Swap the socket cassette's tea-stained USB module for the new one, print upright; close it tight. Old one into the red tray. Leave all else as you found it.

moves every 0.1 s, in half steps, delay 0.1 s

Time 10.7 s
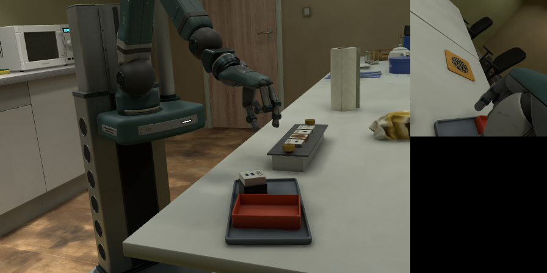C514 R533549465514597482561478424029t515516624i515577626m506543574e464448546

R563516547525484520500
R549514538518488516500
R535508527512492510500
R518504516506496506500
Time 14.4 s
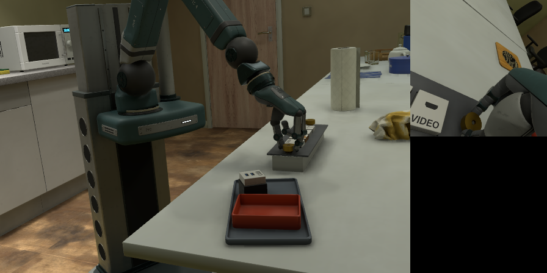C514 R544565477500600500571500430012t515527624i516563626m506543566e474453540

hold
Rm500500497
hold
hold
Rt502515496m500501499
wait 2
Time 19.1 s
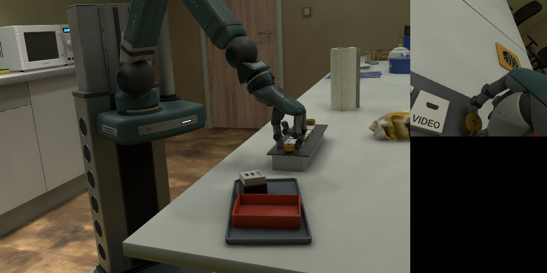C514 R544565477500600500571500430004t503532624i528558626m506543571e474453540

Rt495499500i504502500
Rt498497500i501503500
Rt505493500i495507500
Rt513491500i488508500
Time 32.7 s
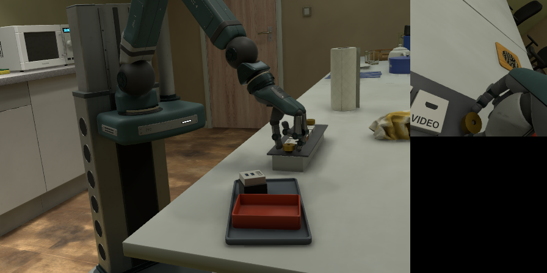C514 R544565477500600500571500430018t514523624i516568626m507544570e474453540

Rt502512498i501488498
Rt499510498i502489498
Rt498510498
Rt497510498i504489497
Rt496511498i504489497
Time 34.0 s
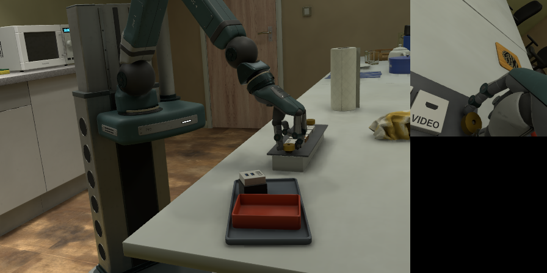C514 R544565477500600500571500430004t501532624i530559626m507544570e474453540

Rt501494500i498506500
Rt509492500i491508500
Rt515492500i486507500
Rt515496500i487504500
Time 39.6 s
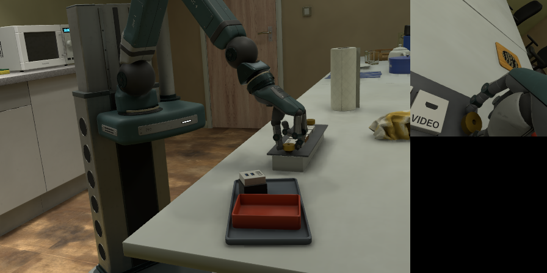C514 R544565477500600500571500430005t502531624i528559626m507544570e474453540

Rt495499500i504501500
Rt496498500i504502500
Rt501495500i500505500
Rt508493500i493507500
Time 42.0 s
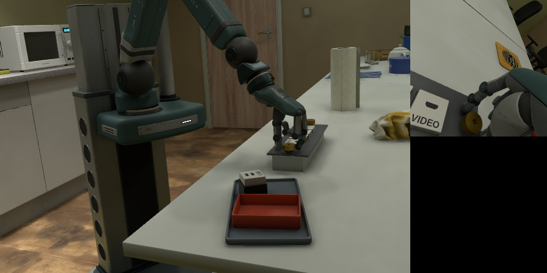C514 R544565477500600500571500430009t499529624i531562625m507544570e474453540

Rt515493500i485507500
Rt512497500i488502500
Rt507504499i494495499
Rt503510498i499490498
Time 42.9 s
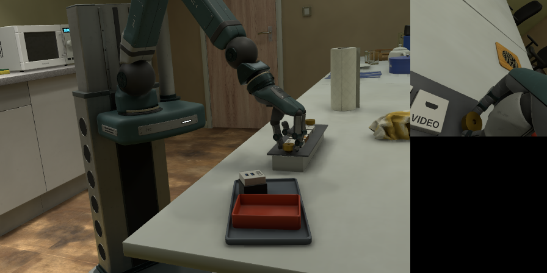C514 R544565477500600500571500430013t513526624i517564626m507544570e474453540

Rt496512498i505489497
Rt496513498i504488497
Rt497513499i503487497
Rt499513499i501487497
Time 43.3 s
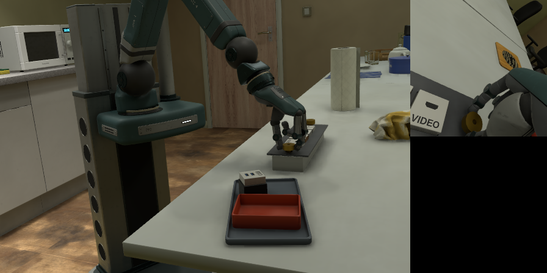C514 R544565477500600500571500430008t506529624i525562626m507544570e474453540

Rt501513499
Rt497501500i503499500
Rt495498500i504502500
Rt496497500i503503500
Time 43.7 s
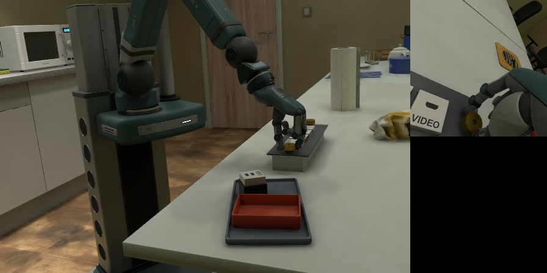C514 R544565477500600500571500430005t500532624i530559626m507544570e474453540

Rt501494500i498505500
Rt509492500i491507500
Rt515492500i486507500
Rt515496500i487504500
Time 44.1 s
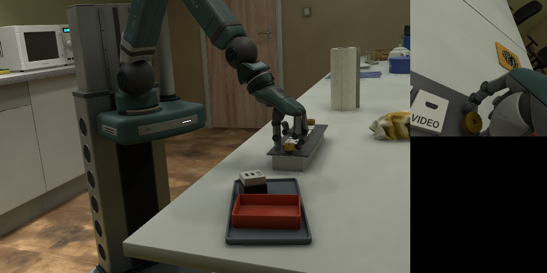C514 R544565477500600500571500430014t503526625i526565626m507544570e474453540

Rt509501499i492499499
Rt504508499i497492499
Rt502512498i500488498
Rt499511498i501489498
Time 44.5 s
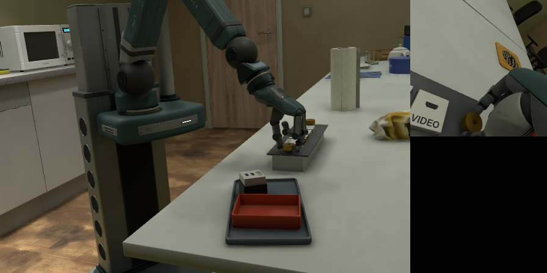C514 R544565477500600500571500430014t515526624i515565625m507544570e474453540

Rt498510498i502489497
Rt497510498i503489497
Rt497511498i505489497
Rt496512498i505489497
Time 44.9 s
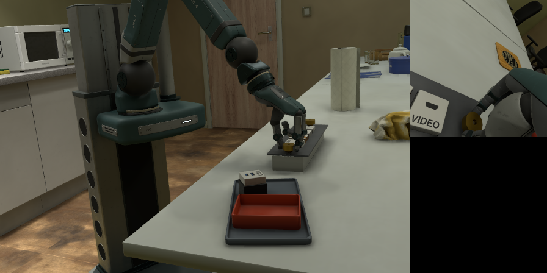C514 R544565477500600500571500430012t513527624i517564626m507544570e474453540

Rt495513498i505488497
Rt496513498i504487497
Rt498514498i503487497
Rt500513499i501487497
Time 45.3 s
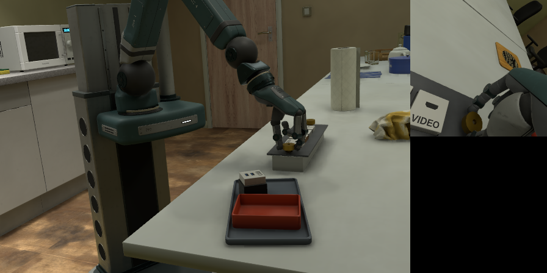C514 R544565477500600500571500430006t503531624i526560626m507544570e474453540

Rt497503500i503497500
Rt496499500i504501500
Rt496498500i504502500
Rt499495500i500504500
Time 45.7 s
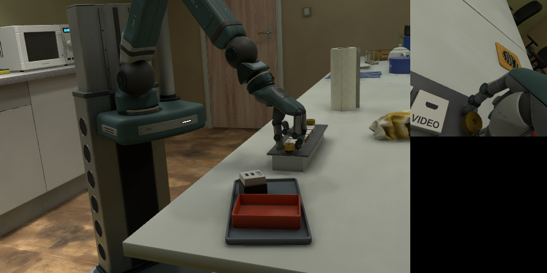C514 R544565477500600500571500430005t500532624i531559626m507544570e474453540

Rt506493500i494507500
Rt513492500i487508500
Rt515493500i485506500
Rt511498499i489501499
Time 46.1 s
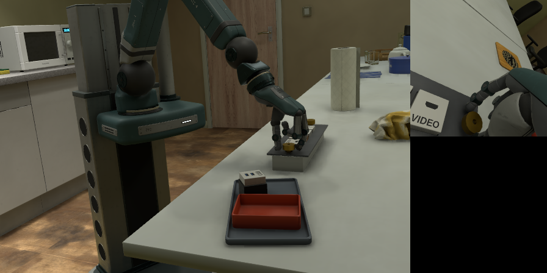C514 R544565477500600500571500430015t507525624i523567626m507544570e474453540

Rt506505499i495494499
Rt503511498i500489498
Rt501512498i501488498
Rt499510499i502489498
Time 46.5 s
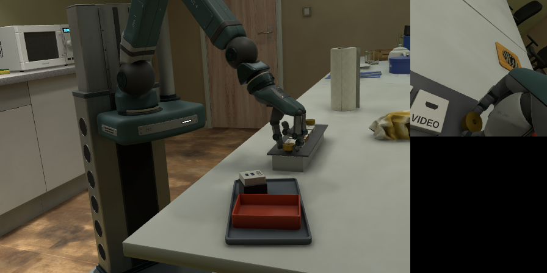C514 R544565477500600500571500430013t515526624i516565625m507544570e474453540

Rt498510498
Rt497510498i504489497
Rt496511498i505489497
Rt495512498i505488497
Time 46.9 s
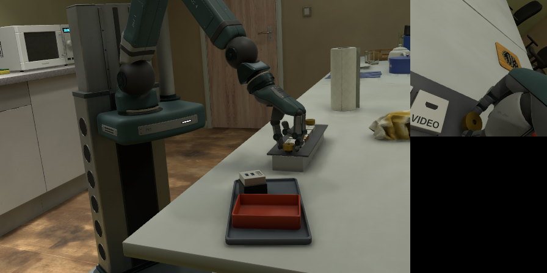C514 R544565477500600500571500430012t511527624i519564626m507544570e474453540

Rt496513498i505488497
Rt497514499i503487497
Rt499514499
Rt501513499i499488497
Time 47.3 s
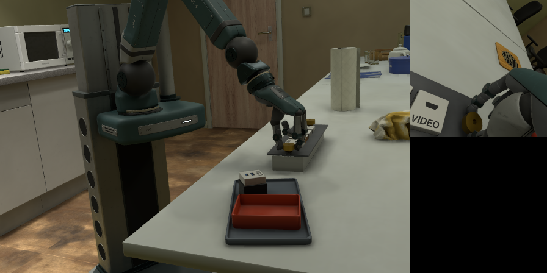C514 R544565477500600500571500430005t503532624i527560626m507544570e474453540

Rt496501500i503499500
Rt495498500i505501500
Rt497496500i503503500
Rt503493500i497506500
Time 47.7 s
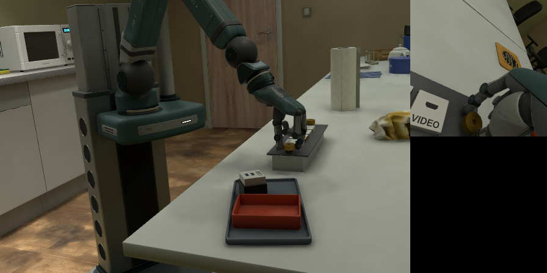C514 R544565477500600500571500430005t498531625i531560626m507544570e474453540

Rt511492500i490508500
Rt515492500i485507500
Rt513496499i487503499
Rt508502499i493497499
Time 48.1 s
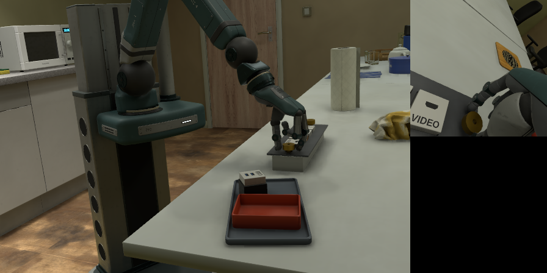C514 R544565477500600500571500430017t510523625i520568626m507544570e474453540

Rt504509498i498491498
Rt502512498i501488498
Rt499510498i501489498
Rt498510498i502490498
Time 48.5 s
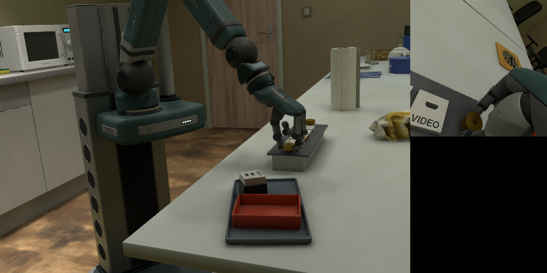C514 R544565477500600500571500430012t514527624i516564626m507544570e474453540

Rt497510498i503490497
Rt496511498i504489497
Rt496512498i505489497
Rt496513498i505488497
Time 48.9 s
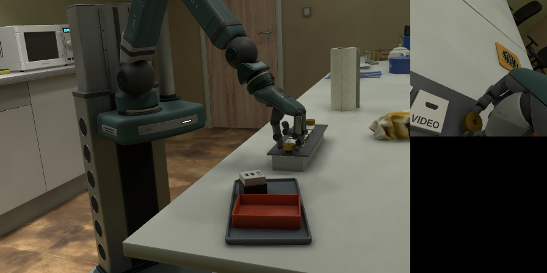C514 R544565477500600500571500430011t510527624i520564626m507544570e474453540

Rt496513498i504487497
Rt498514499i503487497
hold
Rt496503500i503498500
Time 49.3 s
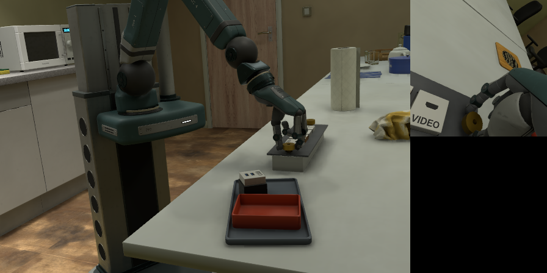C514 R544565477500600500571500430005t502532624i528559625m507544570e474453540

Rt495499500i504501500
Rt496498500i504502500
Rt500495500i499505500
Rt508492500i492507500
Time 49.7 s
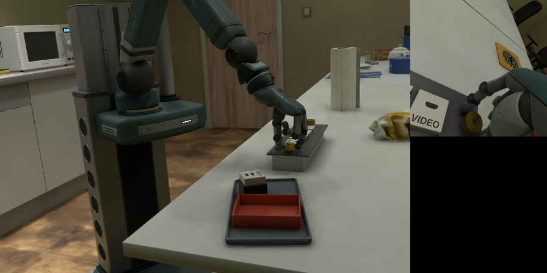C514 R544565477500600500571500430007t498530624i532561626m507544570e474453540

Rt514492500i486508500
Rt515494500i486505500
Rt510500499i490500499
Rt505506499i496493499
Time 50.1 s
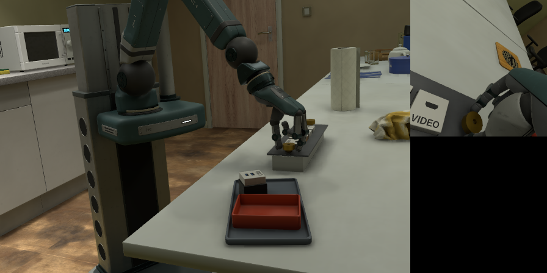C514 R544565477500600500571500430018t514523624i516568626m507544570e474453540

Rt502511498i500488498
Rt499511498i502488498
hold
Rt498510498i503490497
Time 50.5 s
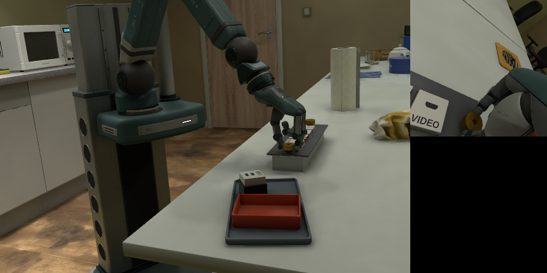C514 R544565477500600500571500430012t514527624i516564626m507544570e474453540

Rt497510498i504490497
Rt496511498i505489497
Rt496512498i505489497
Rt496513498i504488497
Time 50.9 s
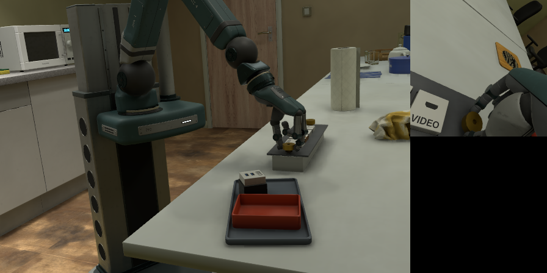C514 R544565477500600500571500430010t509528624i522563626m507544570e474453540

Rt497514499i502487498
Ri501487497
Rt502510500i499490498
Rt501506499i500494498
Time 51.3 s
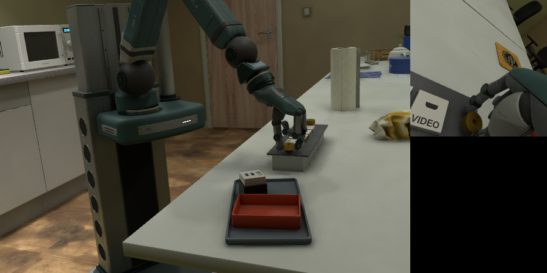C514 R544565477500600500571500430004t502532624i529559626m507544570e474453540

Rt497500500i502500500
Rt495498500i504502500
Rt499496500i501504500
Rt506493500i494507500
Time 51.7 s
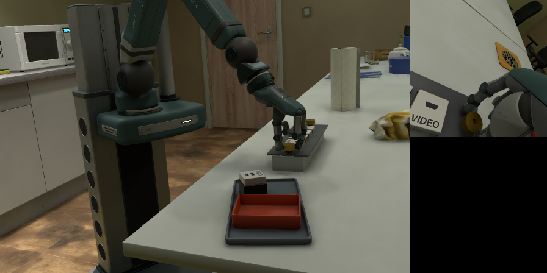C514 R544565477500600500571500430007t498530625i532560626m507544570e474453540

Rt513492500i487508500
Rt515493500i485506500
Rt499501500i501500500
Rt503500500i498502500m499500503
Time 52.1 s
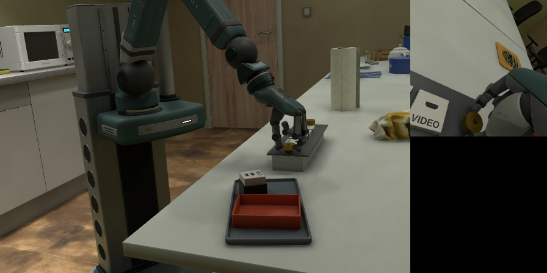C514 R544565477500600500571500430018t511523625i519568626m507544570e474453540

Rt504500499i497502499m499500504
Ri494503499
Rt504505500i495499500m500500502
Rt501505500i498497500
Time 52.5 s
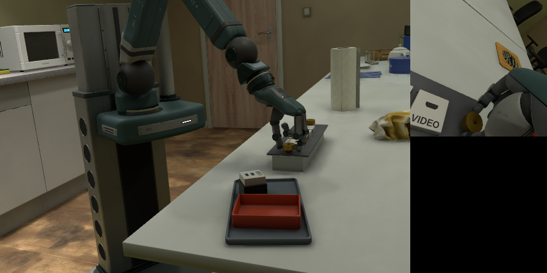C514 R544565477500600500571500430017t515524624i516570625m506544574e474453540

Ri499496500
Rt500500499i500494500
Rt500499500i500494500
Rt500501500i500499500
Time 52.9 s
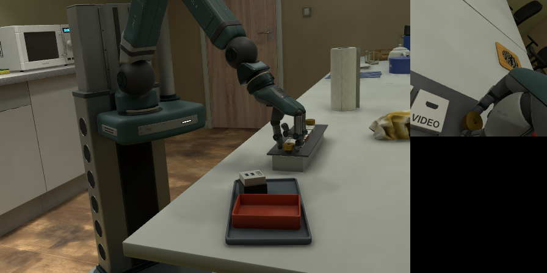C514 R544565477500600500571500430014t515525624i515565626m506544574e474453540

Rt501507499i501497499m500500499
Rt501511498i501493498m500500497
hold
Rt501510498i501492498m500500497
Rm500500497
Rm500500497
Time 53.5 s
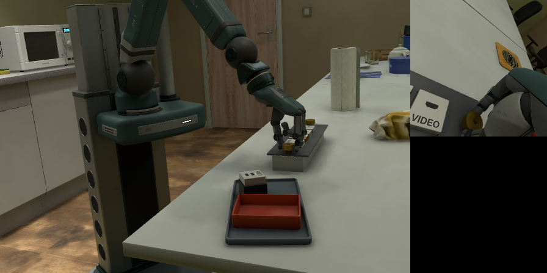C514 R544565477500600500571500430012t515527625i516565626m506544571e474453540

Rm500500497
hold
Rm500500497
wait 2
Rm500500497
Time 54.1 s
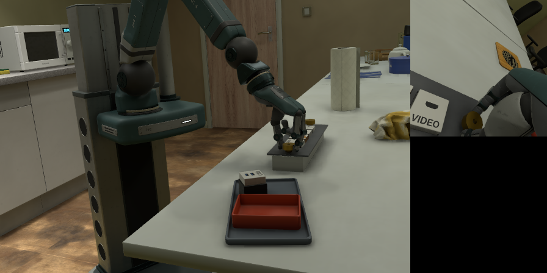C514 R544565477500600500571500430012t515527625i516565626m506544566e474453540

hold
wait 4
Rt501506499i501494499m500500501
Rt500497500i500503500m500500502
Rt500495500i500505500m500500503
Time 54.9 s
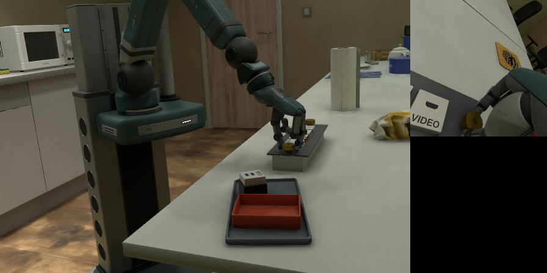C514 R544565477500600500571500430014t515526625i516566626m506544565e474453540

Rm500500503
Rt501498500i499503500m500500503
Rt502499500
Rm500500502
Rt501503500i500496500
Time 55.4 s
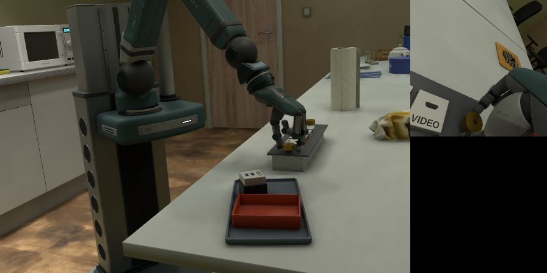C514 R544565477500600500571500430019t516523625i515570626m507544568e474453540

Rt500508499i500491499
Rt500513498i501487498m500500501
Rt498511498i502489498
Rt497510498i502490498m500500501
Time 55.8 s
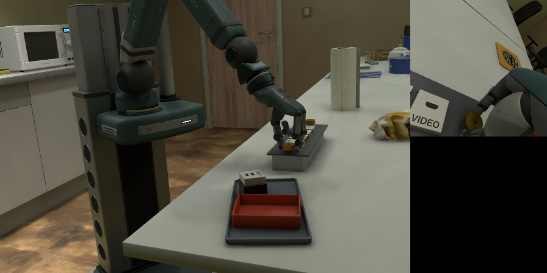C514 R544565477500600500571500430012t516527624i515565626m507544569e474453540

Rt496510498i503490498
Rt496511498i504490497
Rt495512498i505489497m500500501
Rt495513498i505489497
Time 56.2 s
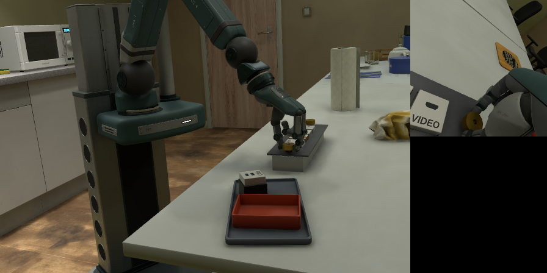C514 R544565477500600500571500430011t511527625i519564626m507544570e474453540

Rt496514498i505488497
Rt497514498i503488497
Rt498514498i501488497
Rt495504500i503497500
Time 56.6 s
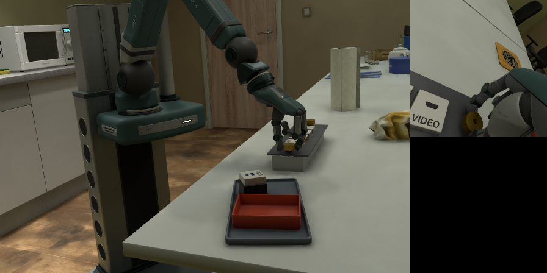C514 R544565477500600500571500430005t503531625i528560626m507544570e474453540

Rt495501500i504500500
Rt495499500i505502500
Rt499497500i501504500
Rt506493500i494507500
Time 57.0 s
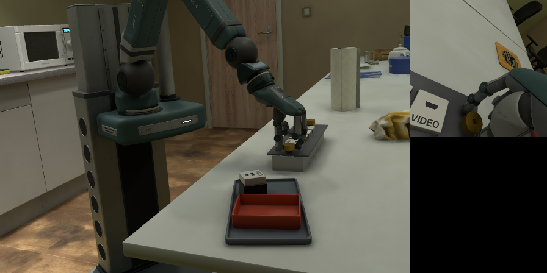C514 R544565477500600500571500430006t497531625i532561626m507544570e474453540

Rt514492500i486508500
Rt517493500i484506500
Rt513497499i489502500
Rt507504499i495495499
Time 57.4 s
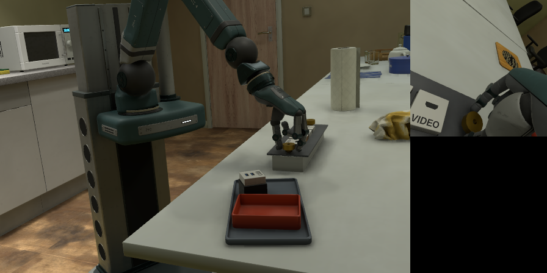C514 R544565477500600500571500430017t515524625i515569626m507544570e474453540

Rt503510498i500489498
Rt501512498i501488498
Rt498510498
Rt497510498i502490498
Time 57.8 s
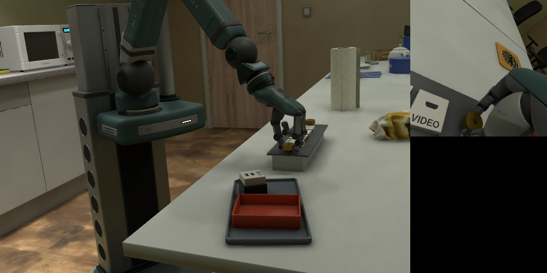C514 R544565477500600500571500430012t516527624i515565626m507544570e474453540

Rt496510498i504490497
Rt495511498i505489497
Rt495512498i506489497
Rt495514498i505488497
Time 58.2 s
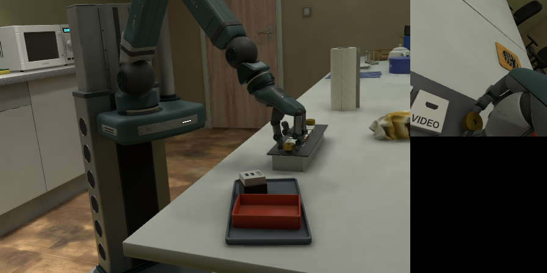C514 R544565477500600500571500430010t509528625i522563626m507544570e474453540

Rt496514498i504488497
Rt498514499i502488498
Rt500514499i500488498
Rt496502500i504499500
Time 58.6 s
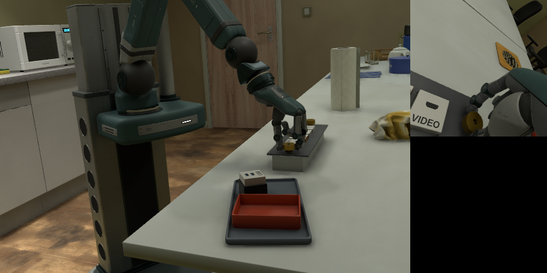C514 R544565477500600500571500430004t502532625i528559626m507544570e474453540

Rt495499500i505502500
Rt497497500i503504500
Rt503494500i497507500
Rt511492500i489508500
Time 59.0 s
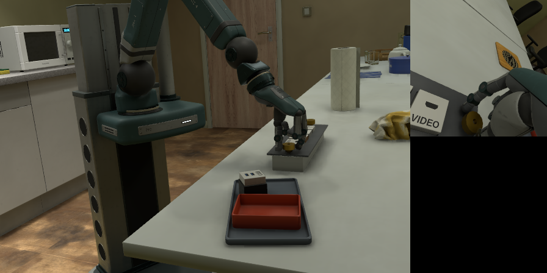C514 R544565477500600500571500430007t499530625i532562626m507544570e474453540

Rt516492500i484507500
Rt515496499i487503499
Rt509502499i492498499
Rt504508498i498492498
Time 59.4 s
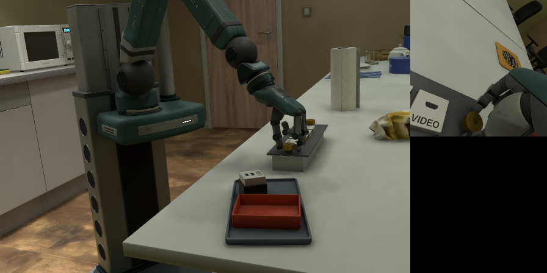C514 R544565477500600500571500430016t516524625i516568625m507544570e474453540

Rt501512498i501488498
Rt498511498
Ri502490498
Rt496510498i503490498
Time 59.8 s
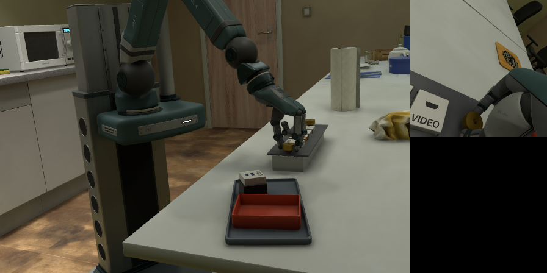C514 R544565477500600500571500430012t515527624i516565625m507544570e474453540

Rt496511498i505490498
Rt495512498i505489497
Rt495513498i505488497
Rt496514498i504488497
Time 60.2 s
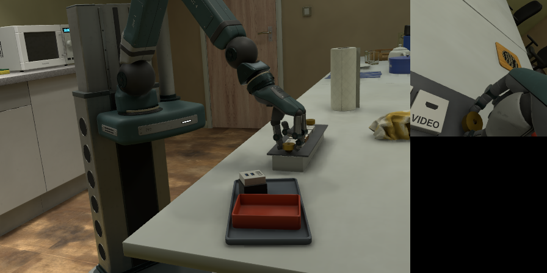C514 R544565477500600500571500430009t507529625i523562626m507544570e474453540

Rt498514499i503488498
Rt500514499i501488498
Rt496503500i503498500
Rt495500500i504501500
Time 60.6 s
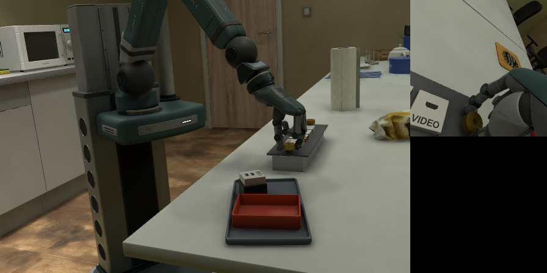C514 R544565477500600500571500430004t501532625i530559626m507544570e474453540

Rt495499500i504503500
Rt500496500i500505500
Rt508493500i493508500
Rt516491500i486508500
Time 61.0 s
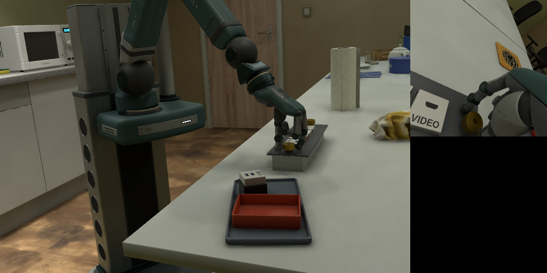C514 R544565477500600500571500430009t500530625i530564626m507544570e474453540

Rt517493500i485506500
Rt512499499i490500499
Rt505506499i495493499
Rt502511498i500488498
